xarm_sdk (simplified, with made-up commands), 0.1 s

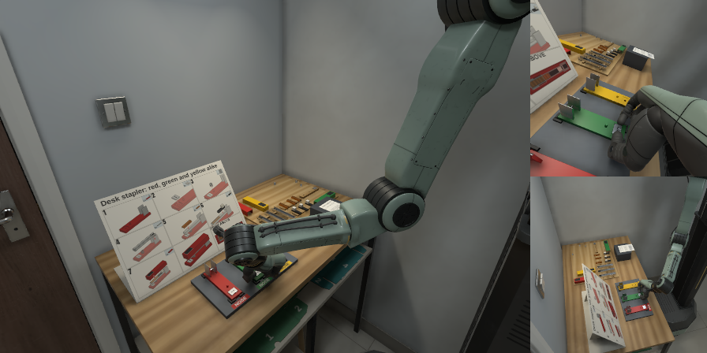R 419 237 801, 30 4 -95, -5 -100 -6, 7, tips 22 37 129, 24 73 131, 8 54 76, -14 52 67. Base. Camera -30 630 1383, 66 -63 -41, -70 -71 -2
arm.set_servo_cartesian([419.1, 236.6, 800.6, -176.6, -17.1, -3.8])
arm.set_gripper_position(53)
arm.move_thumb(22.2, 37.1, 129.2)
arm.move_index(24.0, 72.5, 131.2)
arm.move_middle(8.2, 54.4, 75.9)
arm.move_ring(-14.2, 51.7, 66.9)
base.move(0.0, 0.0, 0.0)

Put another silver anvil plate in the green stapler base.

arm.set_servo_cartesian([419.1, 236.7, 801.5, -176.6, -17.1, -3.8])
arm.set_gripper_position(46)
arm.move_thumb(22.2, 37.1, 128.7)
arm.move_index(23.9, 72.5, 130.7)
arm.move_middle(8.2, 54.5, 75.9)
arm.move_ring(-14.3, 51.8, 66.8)
base.move(-0.1, 0.0, 0.0)
